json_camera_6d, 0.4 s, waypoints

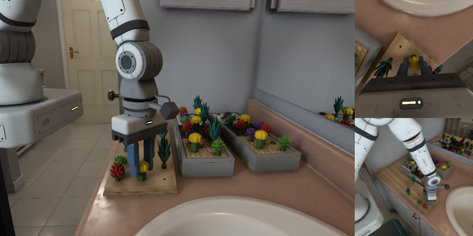R -77 106 527, -2 96 29, -65 21 -74, 29. Base. Camera 302, 2 -96 -28
{"arm": {"position": [-0.077, 0.106, 0.527], "rotation": [0.763, 0.201, -0.614, -0.646, 0.206, -0.735], "gripper": 0.029}, "base": [0.000, 0.000, 0.000]}

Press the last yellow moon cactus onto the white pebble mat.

{"arm": {"position": [-0.076, 0.084, 0.520], "rotation": [0.763, 0.200, -0.614, -0.646, 0.206, -0.735], "gripper": 0.000}, "base": [0.000, 0.000, -0.001]}
